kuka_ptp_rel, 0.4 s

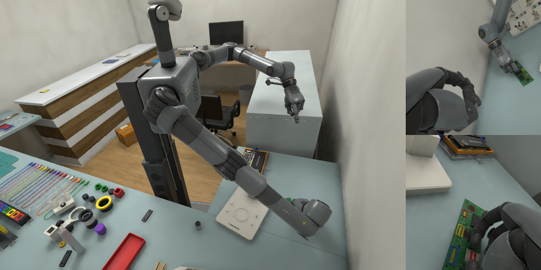R joints 54 26 -116 17 -6 63 52, 577 -207 9, 1 0 -100, -9 100 0, 7, tips 17 30 108, 25 63 109, 6 44 75, -13 40 67. L joints 55 75 -59 115 96 -45 -22, 564 150 314, 8 -4 -100, -39 92 -7, 0, tips 35 -77 94, 30 -110 121, 6 -40 64, -13 -37 59. Torso joints 791. Base. Camera 386 -788 877, -24 78 -58, 97 20 -12

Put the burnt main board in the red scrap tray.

R: PTP_REL {A1 -0.70, A2 -3.11, A3 -8.27, A4 -5.14, A5 8.87, A6 2.03, A7 -1.21}
R: GRIP(7.0)
L: PTP_REL {A1 -0.01, A2 0.00, A3 0.01, A4 -0.04, A5 0.04, A6 0.00, A7 -0.06}
